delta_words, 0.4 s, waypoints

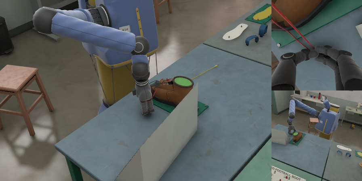R -53 1100 1337, 1 99 14, 29 13 -95, 0, tips 0 -6 158, 15 3 160, -15 4 160. Base. Camera 1911, -5 59 80, 100 9 0

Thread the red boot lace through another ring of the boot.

R left 1 near 1 open 1t500505497i500495497m500495497 B500500500
